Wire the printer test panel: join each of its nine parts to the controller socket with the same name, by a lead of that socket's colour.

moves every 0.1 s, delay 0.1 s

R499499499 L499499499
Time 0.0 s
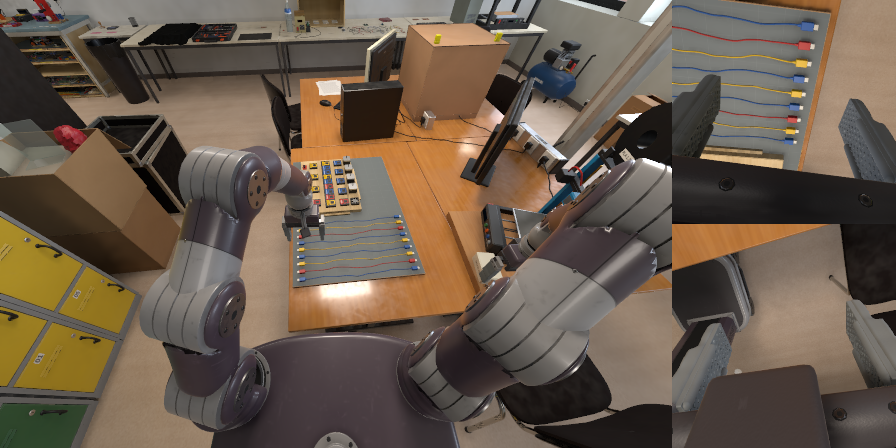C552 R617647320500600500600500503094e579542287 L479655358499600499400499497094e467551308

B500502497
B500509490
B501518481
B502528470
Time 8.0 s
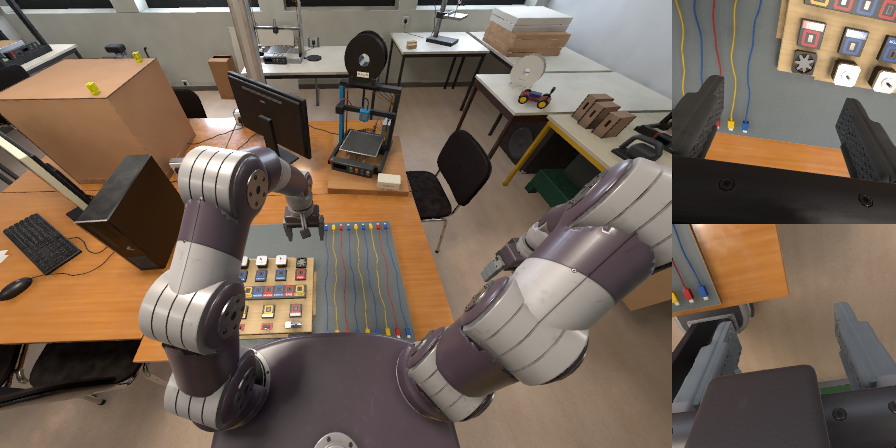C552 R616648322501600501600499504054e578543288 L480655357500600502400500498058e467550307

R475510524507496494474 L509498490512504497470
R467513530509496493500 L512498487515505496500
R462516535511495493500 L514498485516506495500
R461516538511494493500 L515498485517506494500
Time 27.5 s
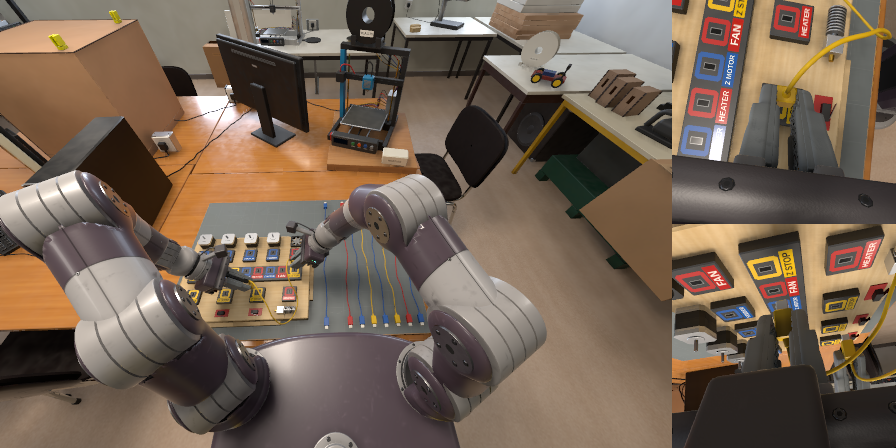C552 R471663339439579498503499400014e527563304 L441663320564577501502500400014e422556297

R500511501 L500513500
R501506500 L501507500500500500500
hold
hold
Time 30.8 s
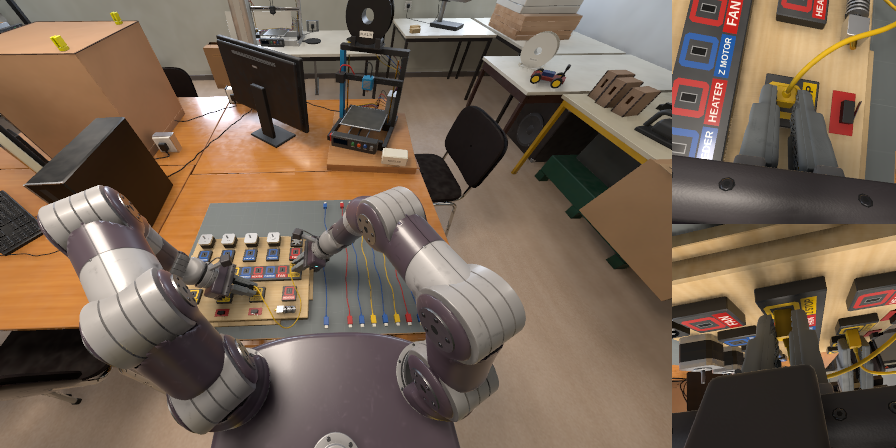C551 R470672342434576498503500400014e526571310 L441673321567574502503500400013e417565303

R501500499 L501499500
R501498499 L501497500
R501497499
hold
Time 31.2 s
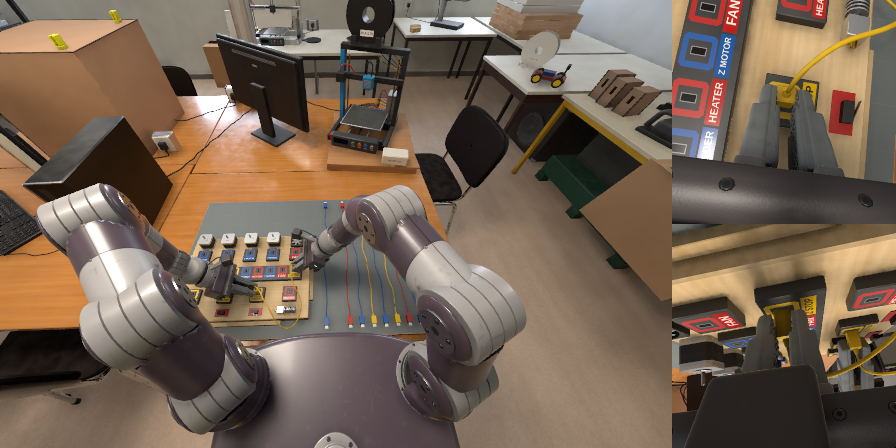C552 R470671342436577498503500400014e526570308 L442673320566575501502500400013e419563302

hold
R501499499 L501499499500500500500
hold
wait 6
R501499499500500500510 L501499499500500500510
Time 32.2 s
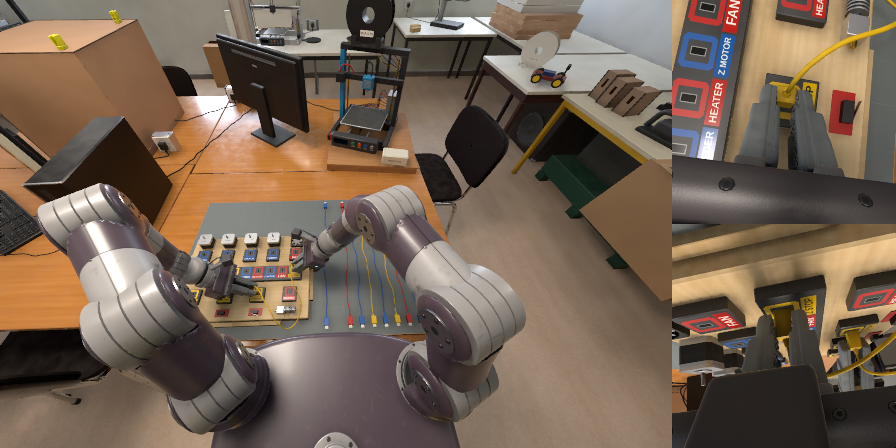C552 R470672342436577498503499400014e526570309 L442673320565576501502499400013e419564302

hold
hold
hold
R501498499 L500498500
R502492499500500499500 L499492499501500501500
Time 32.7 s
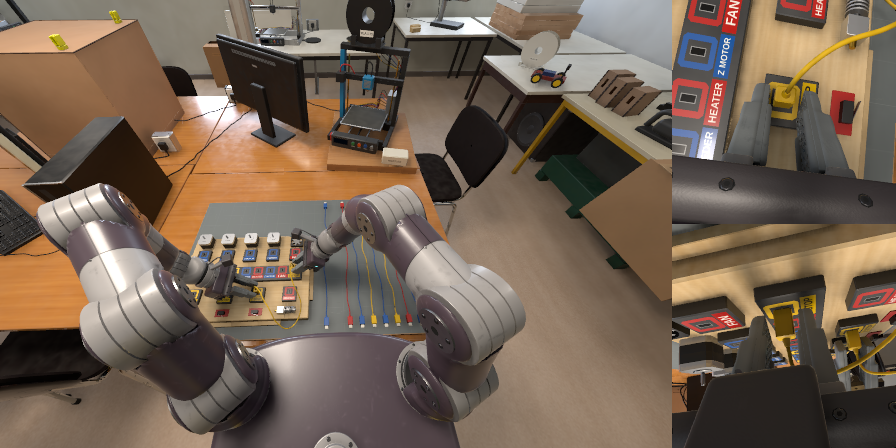C552 R470671342436577498503499400024e526570309 L442673320566575501502499400023e418564302

R505485500501499498500 L498484499501500502500
R509478501501498497500 L499475498499499504500
R513475503502497495500 L501468498497498505500
R518476507504494494500 L509464497494496505500
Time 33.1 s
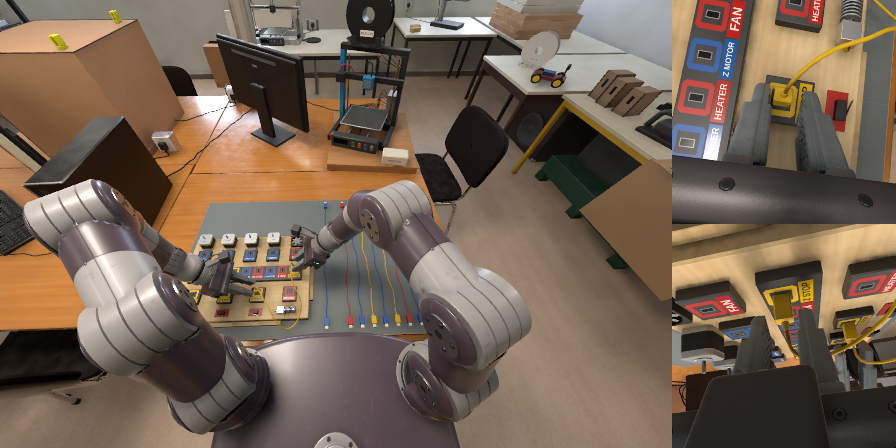C552 R473665342439579497505500400024e528563306 L441665320562578501504499400023e424555297

R522482511506490493500 L517464495491493505500
R526491516508487493500 L527466493488491504500
R527498518510485494503 L534469492486490503503
R528501519511484495500 L536472492485490502500
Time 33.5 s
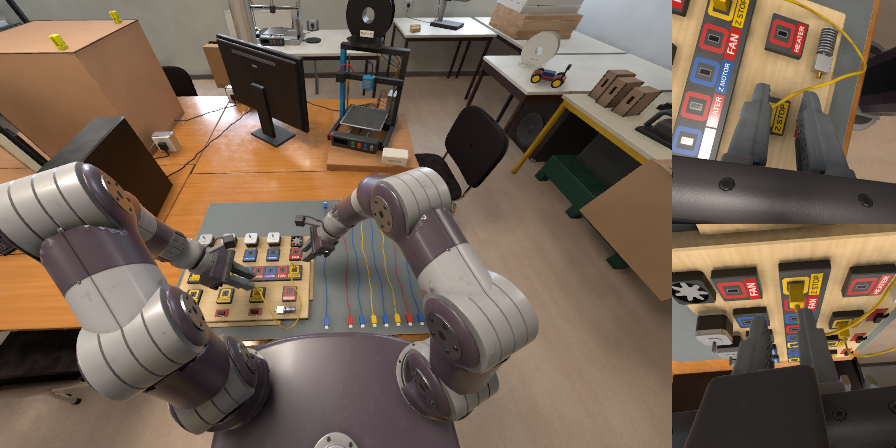C552 R482659347447585497519509402024e531559307 L449651318556582497515486402025e437543289

R528501519511484496504 L536475492486489503500
R527501519511485497500 L533482493488489504500
R527502519512485497500 L531490494489488505500
R525502520511485496500 L527500495491487507500
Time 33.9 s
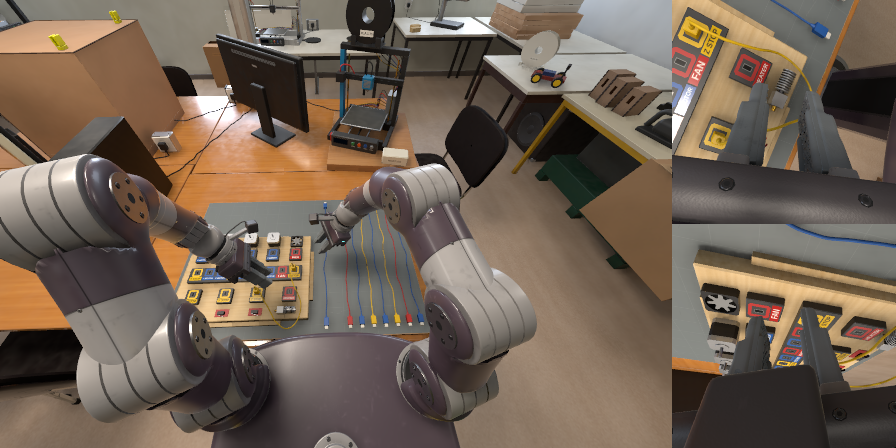C552 R493660356452588500542522412028e536560310 L462643315552585489531470410026e447537283

R522502519509485495500 L524508496493487510500
R518503518508485494500 L522512497493488511500
R515504517508485492500 L522513497492488511500
R513504518508485491500 L522513496491487510500
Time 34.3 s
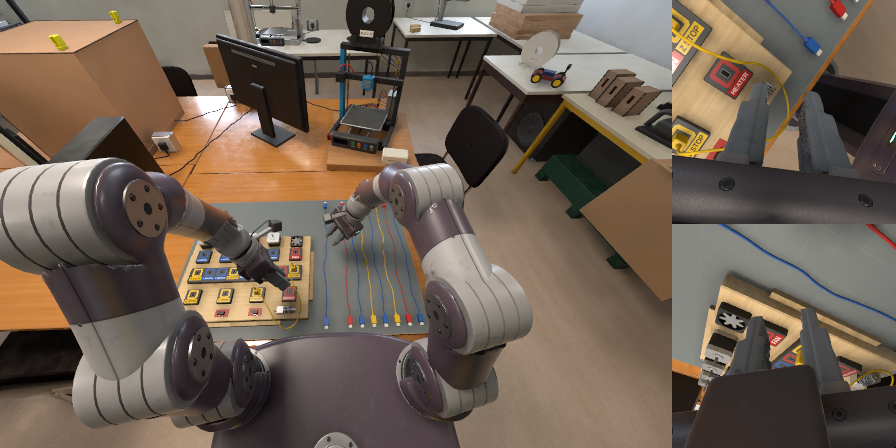C552 R502661364458591501561529427028e538563314 L472646314541591488551466421026e453537283

R513505518508485491500 L523513496491487510500
R512505517508485491500 L522513496490487509500
R512505518509484492500 L523513495489487509500
R512504519510485492500 L523513495489487508500
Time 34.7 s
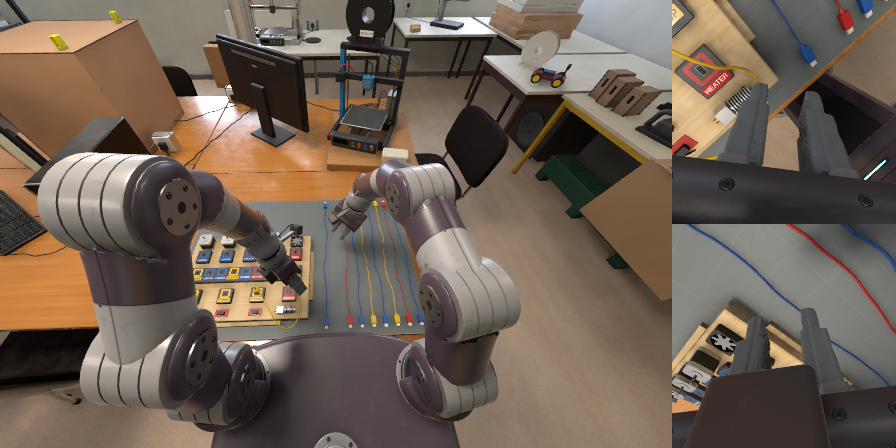C552 R507664371470595503579527446028e537566317 L481652313530594481569465437026e460539288

R513504520510485492500 L523513495489487508500
R514505524509486492500 L523513495488488507500
R515506530508486491500 L523512495488488506500
R517507535508487490500 L523513494490487506500
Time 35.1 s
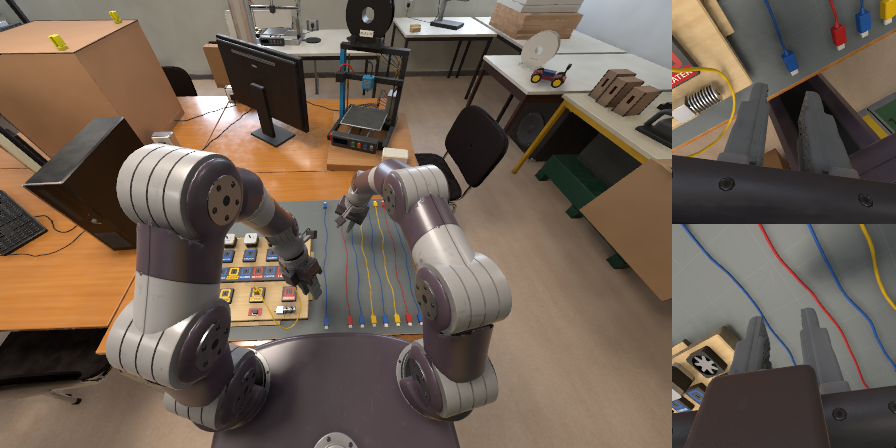C552 R512666381479597511592523468028e537570322 L490657311522593470583466456026e468543297

R519507539508487489500 L524513493492487507500
R519507541509487489500 L524513491494487509500
R519507542510487489500 L525513490495487511500
R518506539509488490500 L525514489496488512500
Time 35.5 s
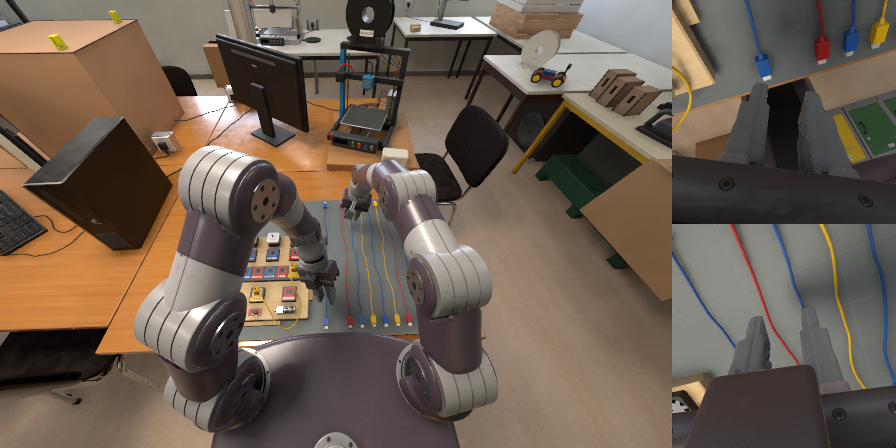C552 R520669397491598519599511488028e537580329 L500663308517592464593474476026e477548300

R515504533508490491500 L524514489497488512500
R510503523506493494500 L523515489496488512500
R505501514505496497500 L521515489495488512500
R502500506503498499500 L517515491495491509500
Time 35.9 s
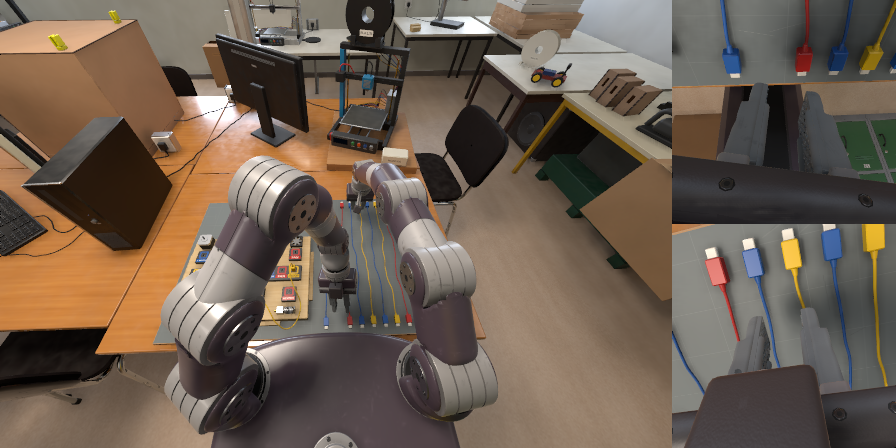C552 R526671410499596527600501502028e537587333 L510669303506592461599491494026e489554302

L511515493495494507500
L506512496495496504500
L502508498
L500504499499499500500
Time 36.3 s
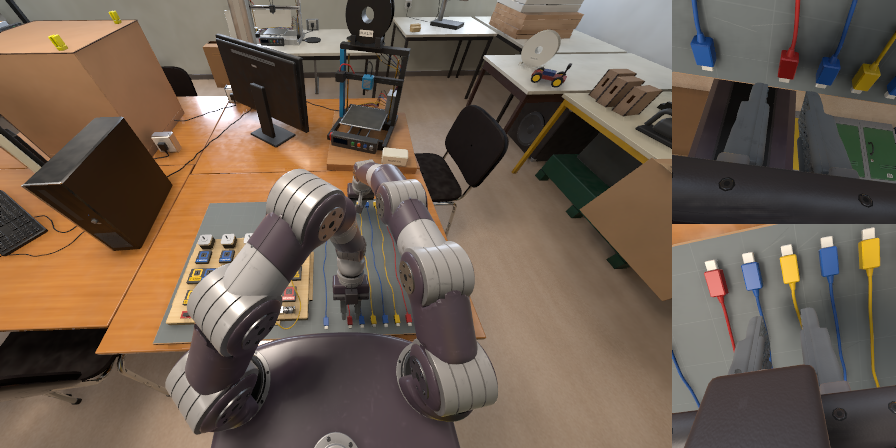C552 R526672411499596529600500503028e537587333 L514674301500589455600501502026e494560305

hold
hold
hold
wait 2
R499499500 L498499500
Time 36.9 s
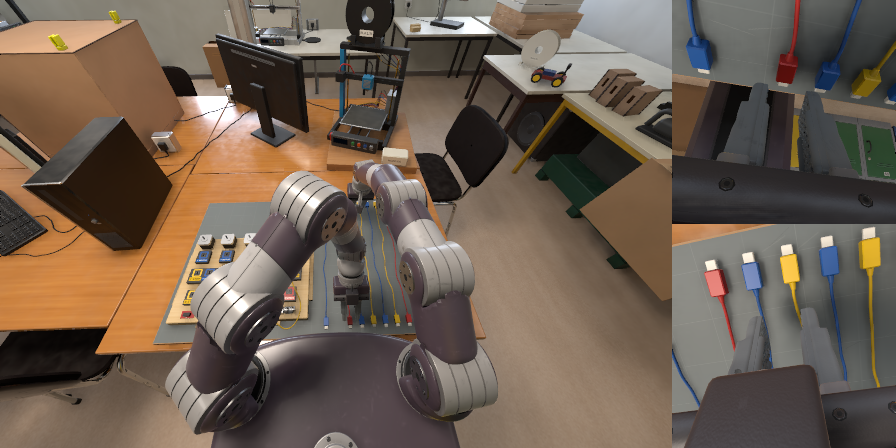C552 R526672411499596529600500503028e537587333 L514675301501589455600501503026e494561305

R498499499
hold
hold
R500498499
L500500499
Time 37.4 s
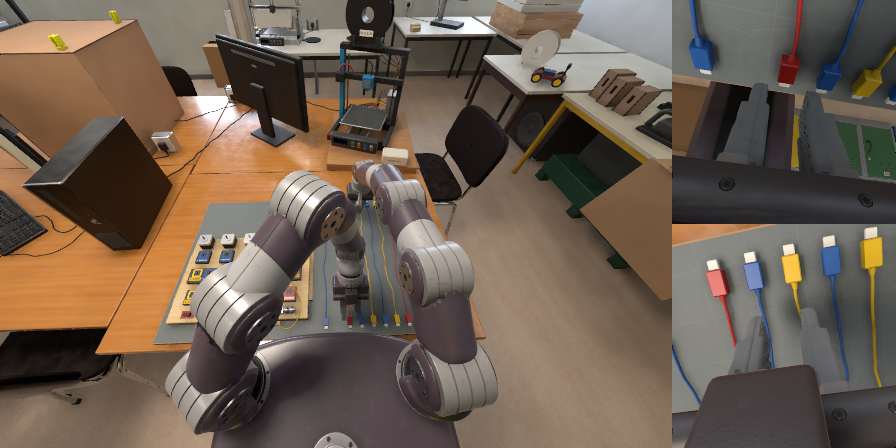C552 R526671411499596529600500503028e537587333 L513675301501589455600501503026e494561305

L500501499498500500500
L500502499495500500500
L500504499492500499500
L500506499489500499500
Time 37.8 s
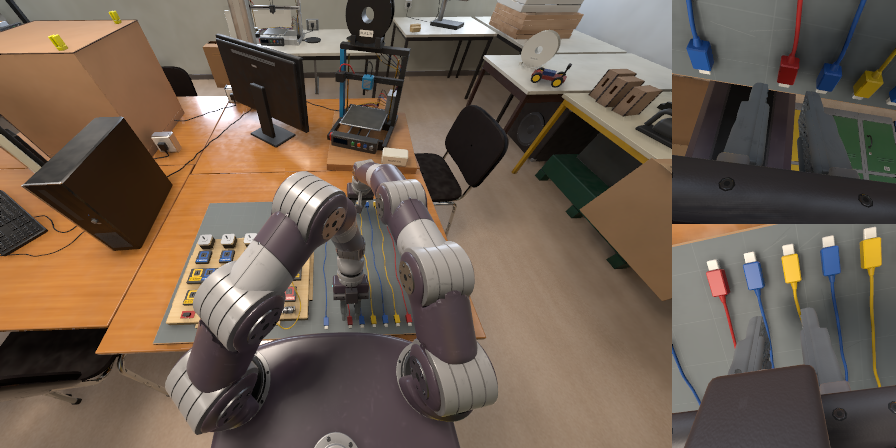C552 R526671411499596529600500503028e537587333 L514676301501586449600501503026e495564308

L499507500486500499500
L500508500484500499500
L500508500485500499500
L499508499487500499500
